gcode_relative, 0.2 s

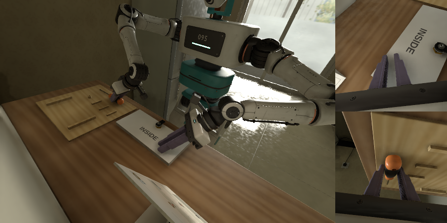R 471 -219 28, 8 -66 -75, 99 12 0, 33. L 502 172 34, 51 -48 -71, -69 -73 0, 16. Base. Camera 773 419 438, -61 -55 -57, -72 68 11

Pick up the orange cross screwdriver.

T1 G91 G1 X-0.2 Y0.0 Z3.1 A0.0 B0.0 C0.0 S25.9
